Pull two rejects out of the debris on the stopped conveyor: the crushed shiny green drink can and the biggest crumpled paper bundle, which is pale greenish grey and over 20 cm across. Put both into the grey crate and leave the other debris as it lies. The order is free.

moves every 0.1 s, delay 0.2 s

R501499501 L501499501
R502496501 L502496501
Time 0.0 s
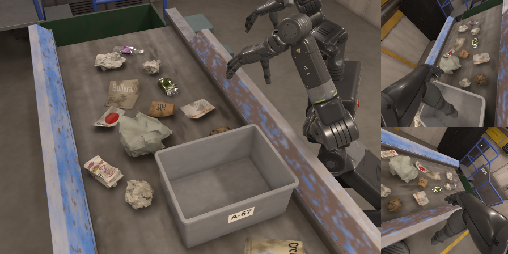C544 R564669548500600500409500541096t515488623i521606624m504606625r487607622l472604602e617663598 L542666474500600500591500459096t515512623i521394624m504394625r487393622l472396602e597675425

R504490500e503491497 L503490500500500501500e504491498
R505482499500500501500e505483497 L505481499e508482497
R505474499e506477495 L505474499e509474497
R504470500e506476493 L504470500e507470501
R501472501e505476493 L502472501e506471500
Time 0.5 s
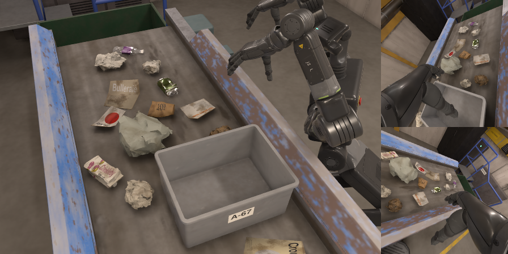C544 R565664548500600500409500541096t515488623i521606624m504606625r487607622l472604602e618660597 L543661473499600500591501459096t515512623i521394624m504394625r487393622l472396602e599672424

R499476502e505477495 L500475502e506473499
R499478502e504478497 L499478502e505475498
R499478502e504478497 L499478502e505475498
R499478502e504478497 L499478501e504475498
R499478502e504478497 L499477502e503475499
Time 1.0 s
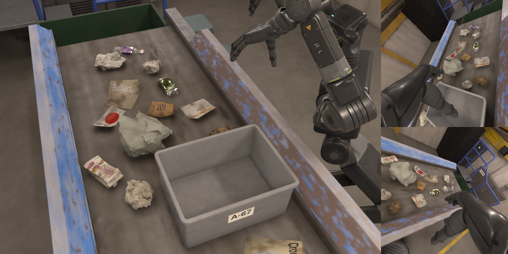C544 R565651547500600500409500541096t515488623i521606624m504606625r487607622l472604602e621648595 L544648473500600500591501459096t515512623i521394624m504394625r487393622l472396602e602657425

R499479502e503479497 L499478502e502476499
R499480502e502479497 L498479503e502477499
R498483502e501481499 L498482502e502478497
R498489502e500484502 L497488502500500499500e501483495
R498495503500500499500 L498495502
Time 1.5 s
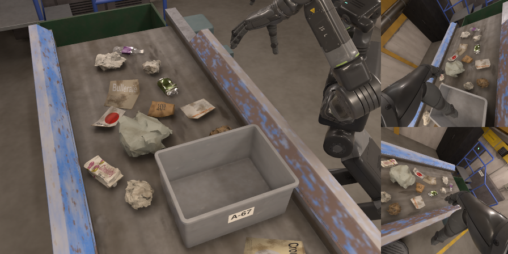C544 R565641548500600500409499541096t515488623i521606624m504606625r487607622l472604602e623637594 L543638474500600500591501459096t515512623i521394624m504394625r487393622l472396602e604645424

hold
R499500502
hold
hold
hold
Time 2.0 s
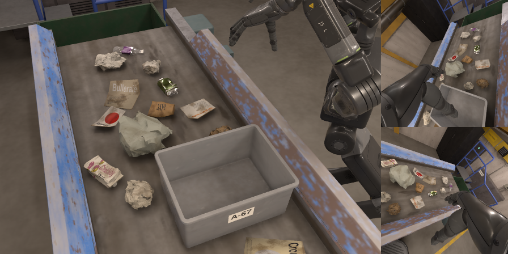C544 R564640548501600500409500541096t515488623i521606624m504606625r487607622l472604602e623633595 L542636474501600500591500459096t515512623i521394624m504394625r487393622l472396602e604640423

L501499501
L500499498501498500500
L500500494502496500500
L501501488504494500500
L502502483505492499500
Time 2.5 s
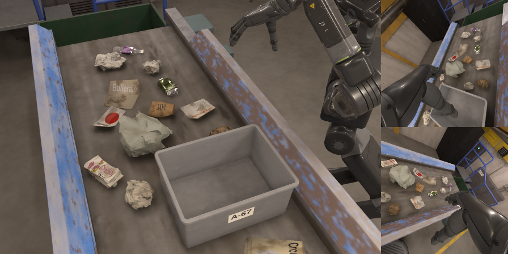C544 R564639548500600500409500541096t515488623i521606624m504606625r487607622l472604602e623633594 L542636473500600501592500460096t515512623i521394624m504394625r487393622l472396602e604640423

L502503479507490499500
L502505476509488499500e509515484
L502508473511486498500e511519481
L502510471512484497500e510522480
L501513470513483497500e507526479
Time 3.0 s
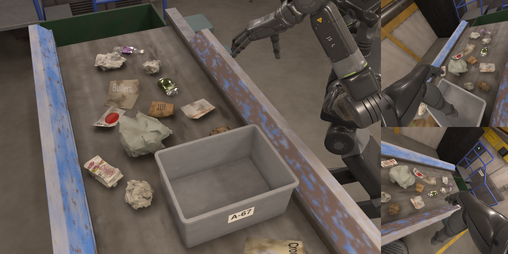C544 R564639548500600500409500541096t515488623i521606624m504606625r487607622l472604602e623633594 L543639463501599513597502476096t515512623i521394624m504394625r487393622l472396602e607646417

L500516471514483496500e505530479
L499519473516483495500e503533480
L497522476517483495500e501537481
L494524480517484494500e498539483
L492525486517485494500e493539486
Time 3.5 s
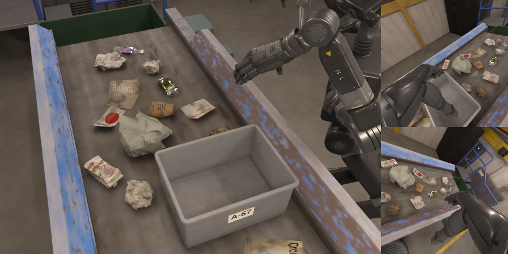C544 R564639548500600500409500541096t515488623i521606624m504606625r487607622l472604602e623633595 L543646449500592538600498505096t515512623i521394624m504394625r487393622l472396602e610659407

L490526493517485493500e488539489
L487525500517486493500e483537493
L485523507517488492500e480537496
L484520515516489493500e475534500
L484516523514490493500e472529504
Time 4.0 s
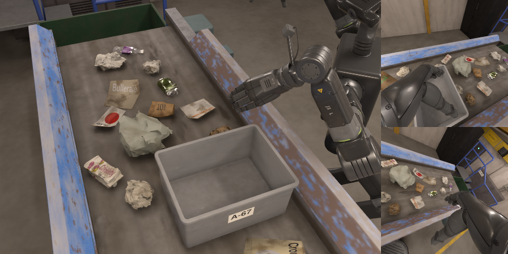C544 R564639548500600500409500541096t515488623i521606624m504606625r487607622l472604602e623633595 L538659445496577564594482528096t515512623i521394624m504394625r487393622l472396602e606679400

L484511530513491494500e468524507
L485507536511493495500e466520511
L486503543509495496500e464514515
Re499500498 L488503549505496497500e464507518
L491501556e463501520
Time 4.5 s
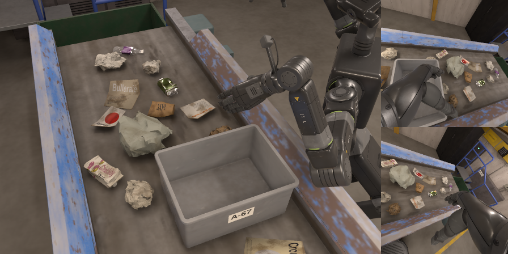C544 R564639548500600500409500541096t515488623i521606624m504606625r487607622l472604602e623633595 L530665459492560579587465535096t515512623i521394624m504394625r487393622l472396602e592692403

Re499500499 L495500562498500501500e465494523
Re499500498 L499501565496501502500e467488525
Re499502497 L504503562493502504500e472484524
L508507560490504506500e475483525
L510511554487506507500e480482522
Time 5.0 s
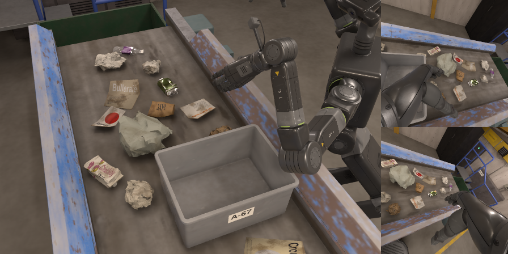C544 R564639548500600500409500541096t515488623i521606624m504606625r487607622l472604602e622633595 L527666487491561579586465537096t515512623i521394624m504394625r487393622l472396602e573692414

L512515548486507508500e485482519
L513516542486508508500e487484518
L514516536487507507500e489485517
L513514530488506506500e491485516
L511513525489506506500e494486513
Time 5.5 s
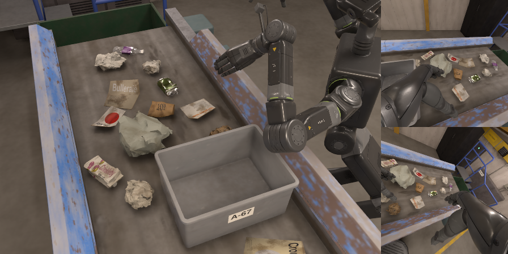C544 R564639548501600500409500541096t515488623i521606624m504606625r487607622l472604602e622633595 L533674511490576564593484533096t515512623i521394624m504394625r487393622l472396602e563683426

L510511520491505506500e495489511
L509509515493504505500e497491508
L507507511494503504500e498493506
L505504508e499495504
L503502505498501501500
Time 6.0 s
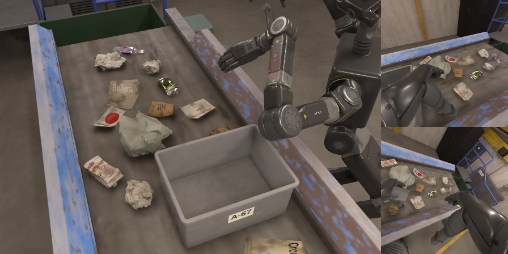C544 R564639548500600500409500541096t515488623i521606624m504606625r487607622l472604602e622633594 L537680520487584552596498527096t515512623i521394624m504394625r487393622l472396602e560677433

hold
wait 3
L501498501
L502498501
L502498502
hold
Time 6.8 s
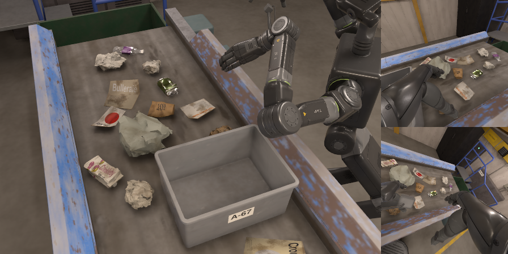C544 R564639548500600500409500541096t515488623i521606624m504606625r487607622l472604602e622633594 L538681521486585550597500525096t515512623i521394624m504394625r487393622l472396602e559675434

hold
hold
L494506507t500496501i500504501m500504500r500505500l500503502
L486514515500499501500t500495501i500503501m500501500
L477524525501498501500t500482504i500509503m500505501
L471530531501498502500t500498501i500502501m500501500
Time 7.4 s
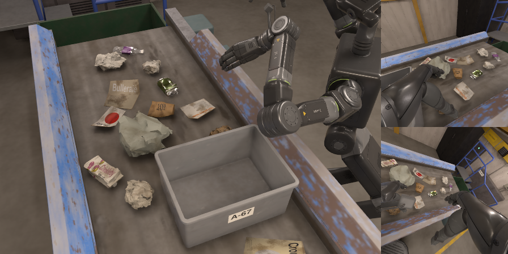C544 R564639548500600500409500541096t515488623i521606624m504606625r487607622l472604602e622633594 L538682522486585550597501525096t515511623i521395625m504395625r487394622l472396603e559675435

L468533534501498502500t500502500m500503500
L468533535502498502500t500507498e485513522
L468533534502497503500i500499499e486512524
L468533534502497503500e486512526
L468533534501497503500
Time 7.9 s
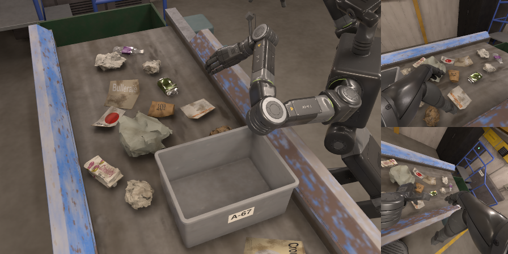C544 R564639548500600500409500541096t515488623i521606624m504606625r487607622l472604602e622633594 L523696537483584551596502528092t515506625i521400626m504399625r487398622l472399604e552681445

L468532534501498502500i500499500
L468532534502498502500
L468533534502497502500
L468533534502497503500e492516533
L469533534502497503500e494514533
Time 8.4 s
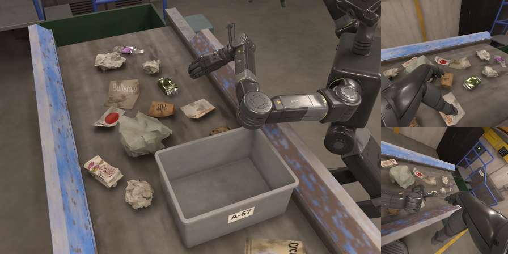C544 R564639548501600500409500541096t515488623i521606624m504606625r487607622l472604602e622633594 L507713554479583552595504532093t515507624i521399625m504399625r487398622l472399604e545688459

L468532533
L468532533501498503500
L468532533501497503500
L469532533502497503500
L469533533e504519544
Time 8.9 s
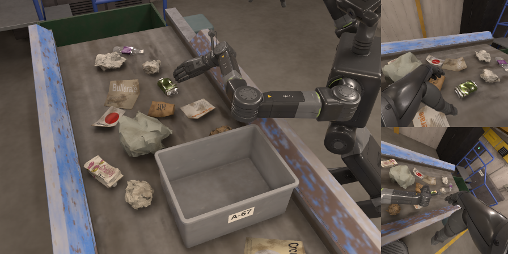C544 R564639548500600500409500541096t515488623i521606624m504606625r487607622l472604602e622633594 L491730570474581553593507536093t515507624i521399626m504399625r487398622l472399604e543696477

L471533530501498502500e507517545
L474533528e511518545
L477532525e514519545
L481529520501499501500e515517540
L486521514e514513533
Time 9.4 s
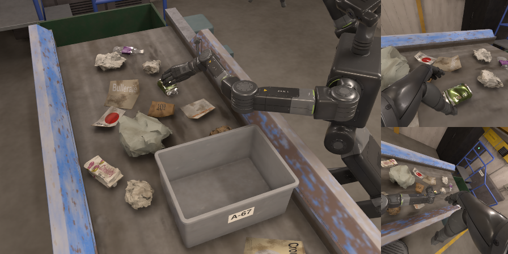C544 R564639548501600500409500541096t515488623i521606624m504606625r487607622l472604602e622633594 L475747586470579553592508539093t515507624i521399626m504399625r487398622l472399604e545705498

L493511507
L498503502
hold
hold
hold
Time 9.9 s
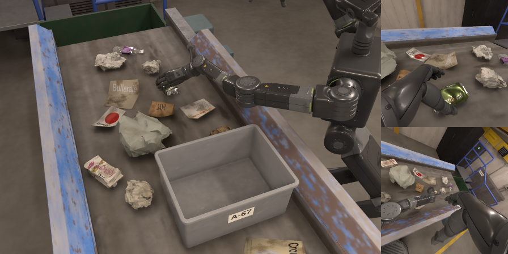C544 R564639549500600500409500541096t515488623i521606624m504606625r487607622l472604602e622633594 L469757592470579554591509539093t515507624i521399626m504399625r487398622l472399604e551711511

hold
hold
hold
L501498499
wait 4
L502500500500499500500
L503503501
L504505501500498500500
L503505501500498501500
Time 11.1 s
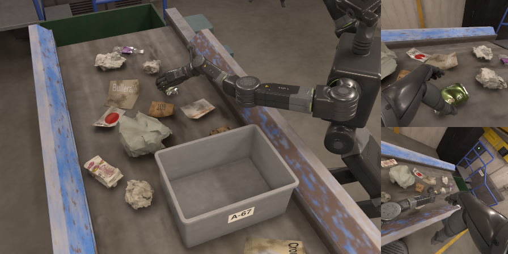C544 R564639548501600500409500541096t515488623i521606624m504606625r487607622l472604602e622633594 L469757592469579554591509540093t515507624i521399626m504399625r487398622l472399604e551711511

L503504500500498501500
L502505500
L502505500500499500500
L502505500
L502505500500499500500
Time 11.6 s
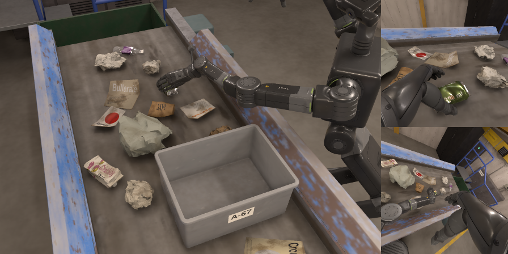C544 R564639548500600500409500541096t515488623i521606624m504606625r487607622l472604602e622633594 L470759593467578553590509543093t515507624i521399626m504399625r487398622l472399604e552713512

L502505500
L501505500
L501504500
L501505500
L501505500
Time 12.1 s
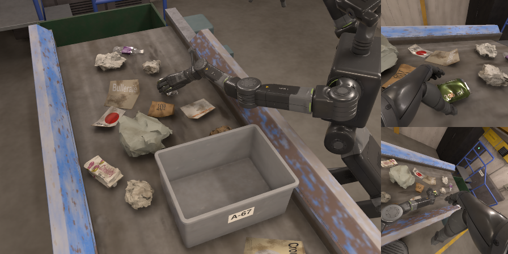C544 R564639548500600500409500541096t515488623i521606624m504606625r487607622l472604602e622633594 L470763593466578552589509544093t515507624i521399626m504399625r487398622l472399604e553714514

L501505499
L502505499
L502505500
L501504500
L501504500
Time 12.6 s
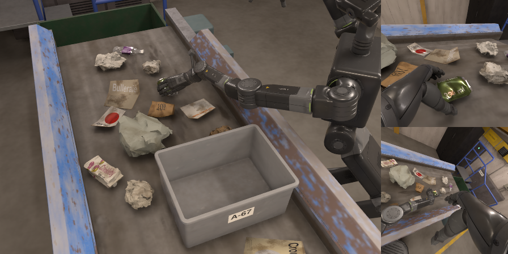C544 R564639548500600500409500541096t515488623i521606624m504606625r487607622l472604602e622633594 L470766593466578552590509544093t515507624i521399626m504399625r487398622l472399604e553716515

L501505500
L501505500
L501498500
hold
Lr499502501
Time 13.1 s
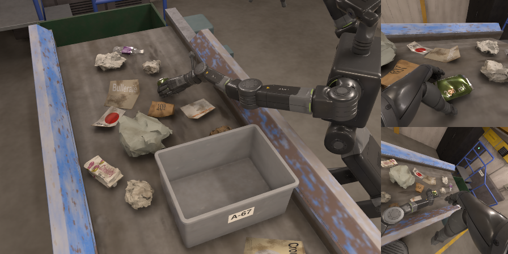C544 R564639548500600500409500541096t515488623i521606624m504606625r487607622l472604602e622633594 L470768593466578552589510544093t515507624i521399626m504399625r488397621l472399604e555717516

L501499499r500501500
hold
hold
L502498500
Lr499500500
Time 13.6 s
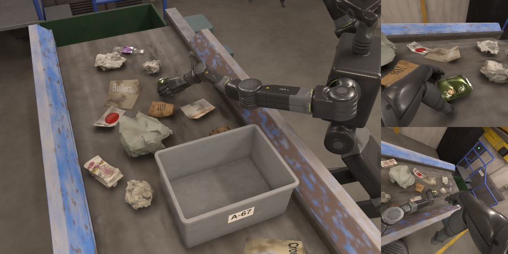C544 R564639548501600500409500541096t515488623i521606624m504606625r487607622l472604602e622633594 L470768593466578552589509544093t515507624i521399626m504399625r488398621l472399604e554717516

hold
L501498500
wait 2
Lt500494500i500505500m500505500r500506500l500504502
hold
Lt500494500m500505500r500506500
Lt500495500i500503500m500505500r500506500l500502501
Lt500494500i500504500m500505500r500506500l501502501
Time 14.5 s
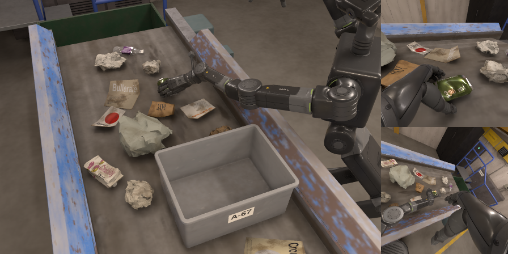C544 R564639548500600500409500541096t515488623i521606624m504606625r487607622l472604602e622633594 L470768593466578552589509544084t515503624i521404626m504403625r487402621l472402606e554717515

Lt500494500m500505500r500506500l501503501
Lt500494500i500504500m500505500r500506500l500504502
Lt500495500i500504500m500505500r500506501l500503501
Lt500495500i500504500m500505500r500506501l500504502
Lt500495500i500504500m500505500r500506500l500509501
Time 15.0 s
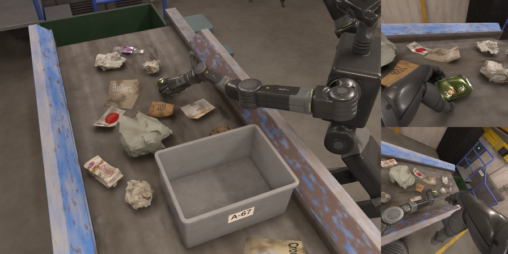C544 R564639548500600500409500541096t515488623i521606624m504606625r487607622l472604602e622633594 L470767593466578552589509544070t515495624i521408626m504410625r488409621l473406607e554717515

Lt499500500i500504500m500500499l500508501
Lt500501500i500504500r499505500l500506500
Lt500499500i500499500r499504500l500502500
Lt501490500i500502500m500503500l500500501
Lt501481499i500506500m500505500l500499500
